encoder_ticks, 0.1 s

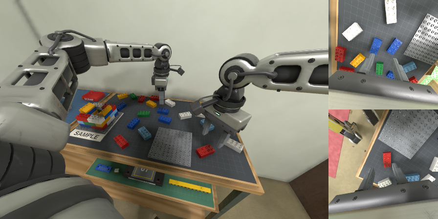R joints 114 6 -105 92 -66 78 -73, 390 44 127, 0 0 -100, 45 89 0, 48. L joints 115 49 -117 82 -73 85 -34, 504 315 124, 0 0 -100, -89 -47 0, 48. Torso joints 317. Base. Camera 113 48 405, 67 44 -59, 55 -84 0
3346,2112,854,3091,1299,2936,1218,48,3357,2607,718,2981,1220,3018,1662,48,317,0,0,2048

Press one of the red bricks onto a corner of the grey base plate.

3301,2090,812,3063,1264,2893,1284,48,3289,2584,723,2915,1202,2972,1530,48,317,0,0,2048
